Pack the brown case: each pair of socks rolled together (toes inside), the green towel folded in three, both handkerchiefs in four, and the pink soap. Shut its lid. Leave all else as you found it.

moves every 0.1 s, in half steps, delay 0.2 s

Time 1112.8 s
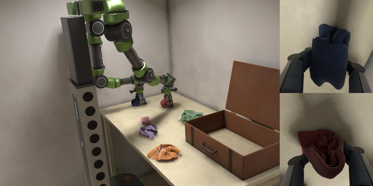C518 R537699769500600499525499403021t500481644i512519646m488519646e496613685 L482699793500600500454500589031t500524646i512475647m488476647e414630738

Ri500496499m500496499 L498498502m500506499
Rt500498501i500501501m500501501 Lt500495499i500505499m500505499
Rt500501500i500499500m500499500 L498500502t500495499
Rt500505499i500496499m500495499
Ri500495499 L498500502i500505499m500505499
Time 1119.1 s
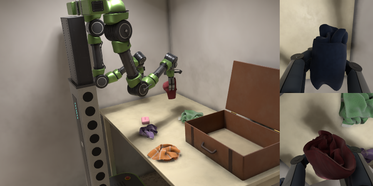C518 R543654734500600500504500400015t500484645i512516646m488516646e485626659 L489656788504600502478499598017t500517645i512482647m488483647e415630739

hold
hold
hold
hold
hold
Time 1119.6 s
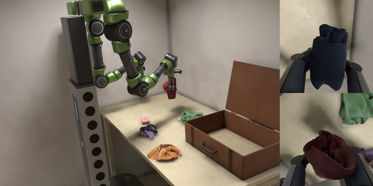C518 R543654734500600500504500400015t500484645i512516646m488516646e485626659 L489656788504600502478499598017t500517645i512482647m488483647e415630739

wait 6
R506488476500516500500 L515484493500514500500
R514476455500532500500 L529470488500528502500
R519466435500544500500 L544460484500538502500
R520462427500548500500 L547456484500542504500
R520462425500548500500 L548456482500544504500
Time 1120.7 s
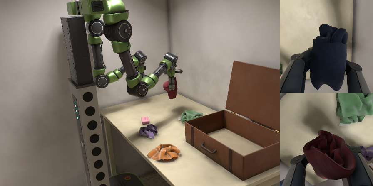C518 R545651729500600500491500400015t500484645i512516646m488516646e484627657 L493653787504600502490499599017t500517645i512482647m488483647e418630740

R520462427500550500500 L550456482500544504500
R520462427498550500500 L547456484500544502500
R520462429498550500500 L547456484500544502500
R520462427498550500500 L547454484500544502500
R520464431500546500500 L546458484500540502500
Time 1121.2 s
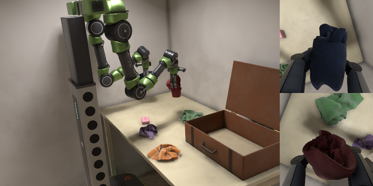C518 R549644714500600500457500409014t500484644i512515646m488516646e481628652 L503644784502600501520499598016t500516645i512482647m488483646e426630743

R514474451500534500500 L533468487500530502500i500505498
R506484472
hold
hold
hold
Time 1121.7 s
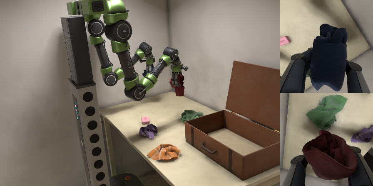C518 R552639705500600501439500421014t500484644i512515646m488516646e480628650 L510639781500600500538500592016t500516645i512483646m488484646e432629745

hold
hold
B500499500
B500497500
B500496500
B500495500
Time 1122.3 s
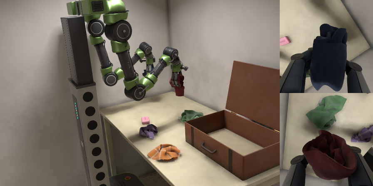C518 R552639705500600500439500421014t500484644i512515646m488516646e481628650 L510639781500600500539500592016t500516645i512483646m488484646e433629744

B500493500
B500492500
B500491500
B501491500
B501490500
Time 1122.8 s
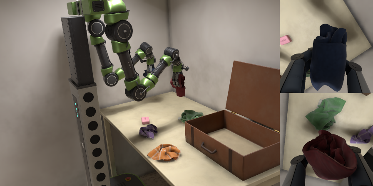C518 R553639702500600500439500421014t500484644i512515646m488516646e482628647 L511639779500600500539500592016t500516645i512483646m488484646e434629742

B500490500
B500490500
B500490500
B500489500
B500490500
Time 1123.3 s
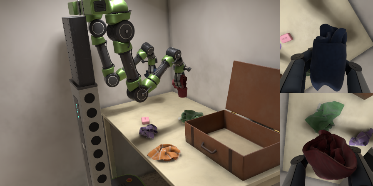C518 R556639697500600500439500421014t500484644i512515646m488516646e484628643 L513639774500600500539500592016t500516645i512483646m488484646e436629737

B501491500
B501492500
B500493500
B500494500
B500495500
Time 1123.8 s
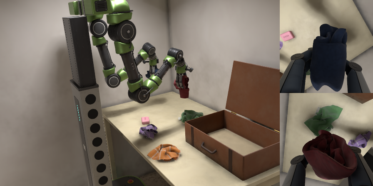C518 R559639692500600500439500421014t500484644i512515646m488516646e487628637 L516639769500600500539500592016t500516645i512483646m488484646e439629732

hold
B500498500
hold
B500499501
B500498500
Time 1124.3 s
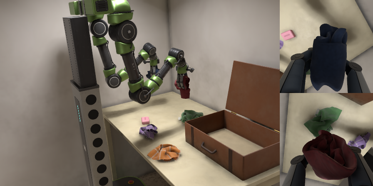C518 R559639691500600500439500421014t500484644i512515646m488516646e488628636 L517639767500600500539500592016t500516645i512483646m488484646e440629730

B500496500
B500494500
B500493500
B500492500
B500491500
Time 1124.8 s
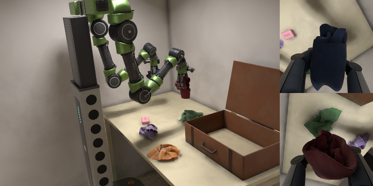C518 R560639689500600500439500421014t500484644i512515646m488516646e489628634 L517639766500600500538500592016t500516645i512483646m488484646e441629728

B501490500
B501490500
B500490500
B500490500
B500490500
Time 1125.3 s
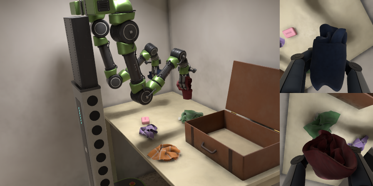C518 R562639685500600500439500421014t500484644i512515646m488516646e491628629 L520639761500600500538500592016t500516645i512483646m488484646e443629724

B500490500
B500490500
B501491500
B501493500
B500494500
